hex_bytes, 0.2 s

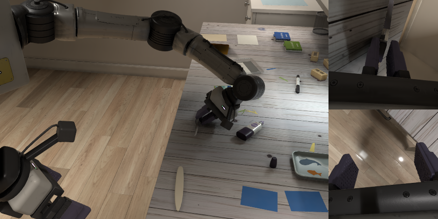R -174 420 392, 46 81 37, 65 -2 -76, 94. L 111 580 869, -71 68 19, -66 -73 18, 16. Base. Camera 603, -1 54 84, 100 1 0

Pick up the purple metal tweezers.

800800800800800800000800800800800800800D58800800800
